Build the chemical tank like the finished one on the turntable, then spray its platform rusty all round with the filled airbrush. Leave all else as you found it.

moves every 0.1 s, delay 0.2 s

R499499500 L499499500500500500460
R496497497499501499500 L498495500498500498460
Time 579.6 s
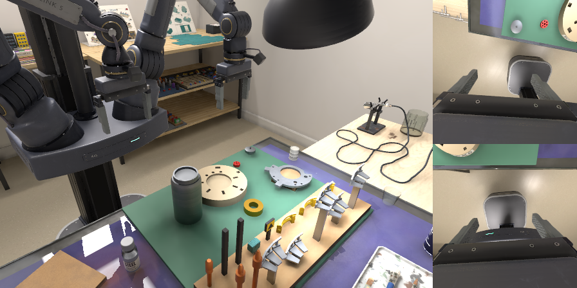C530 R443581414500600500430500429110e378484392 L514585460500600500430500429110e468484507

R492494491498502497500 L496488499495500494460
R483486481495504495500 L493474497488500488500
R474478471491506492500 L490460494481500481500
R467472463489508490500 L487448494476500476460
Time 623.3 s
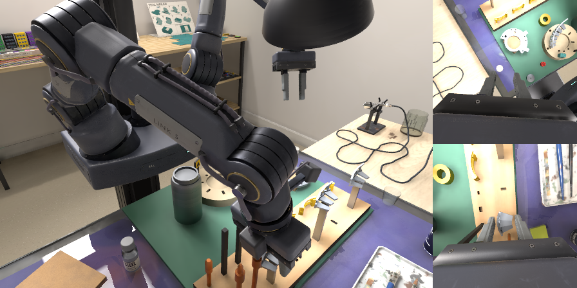C530 R525602326519597517566500425040e451517355 L556574438504591458400500491035e504485512

hold
hold
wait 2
R499497501
R499493501
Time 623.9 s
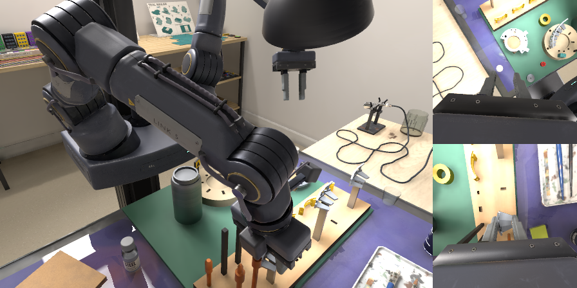C530 R525602326520597517566500425027e451517355 L556574438504591458400500491035e504485512

R499490501
R499488501
R499490501
hold
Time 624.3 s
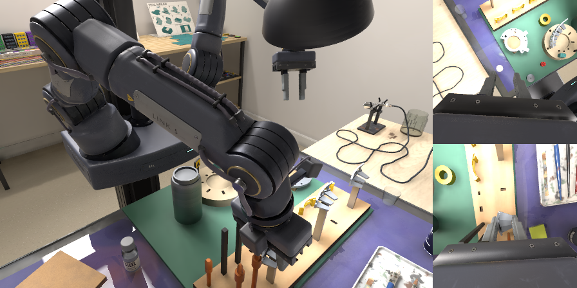C530 R525599326520597517566500425027e451516355 L556574438504591458400500491035e504485512

hold
hold
hold
R498491500500501500500
R497480501500505500500
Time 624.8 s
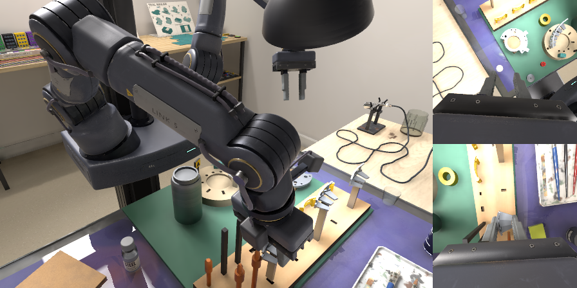C530 R525598326519597517566500425027e451516356 L556574438504591458400500491035e504485512

R491464504500517500500
R485454508500531500500
R479447511500543499500
R476450512500549500500
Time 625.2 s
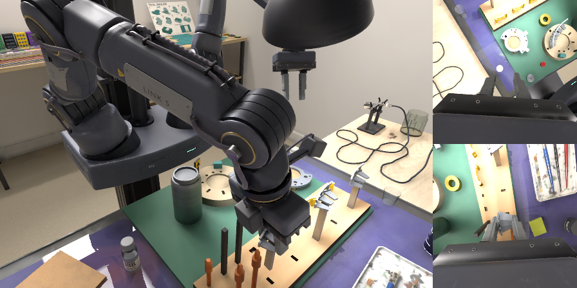C530 R522585328523597512547500412027e445506361 L556574438504591458400500491035e504485512

R475455513500552500500
R476466514500552500500
R478484516500552500500
R481502519501552500500e498483535
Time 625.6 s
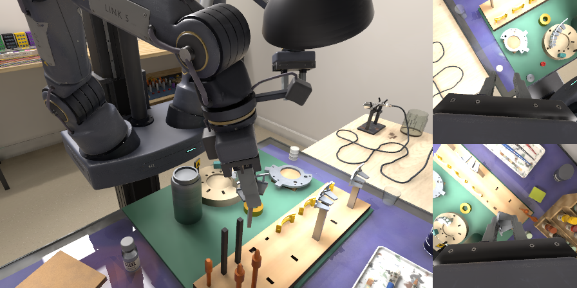C530 R513567333526596493477499403027e434489377 L556574438504591458400500491035e504485512

R484514522501552500500
R486518525500552500500
R487520528500553500500
R488520530500554500500
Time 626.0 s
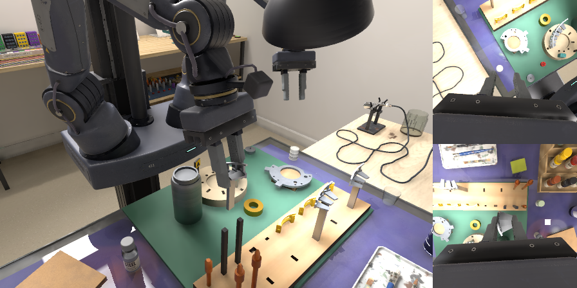C530 R506571341515596478419500442027e435484390 L556574438504591458400500491035e504485512

R491519532500553500500
R493519535500553500500
R496517537500552500500
R497517540500552500500
